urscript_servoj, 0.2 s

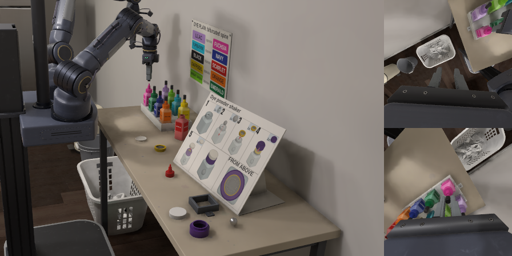R joints -37 68 14 54 -29 76 -94, 484 183 1017, 0 -1 -100, 50 86 -1, 12. L joints 24 18 14 77 -24 82 -39, 464 400 1151, 0 -1 -100, -50 -87 1, 30. Torso joints 583. Base. Camera -196 -1857 1582, 39 85 -36, 92 -39 6
servoj([-0.6485, 1.1877, 0.2521, 0.9365, -0.5030, 1.3287, -1.6433]) # right
rq_move(226) # right
servoj([0.4236, 0.3191, 0.2374, 1.3409, -0.4155, 1.4304, -0.6778]) # left
rq_move(185) # left
set_torso([0.583])
set_base([0.000, 0.000, 0.0000])

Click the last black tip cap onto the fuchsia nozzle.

servoj([-0.6414, 1.1967, 0.2497, 0.9502, -0.5066, 1.3014, -1.6407]) # right
rq_move(254) # right
set_base([0.000, 0.000, -0.0001])
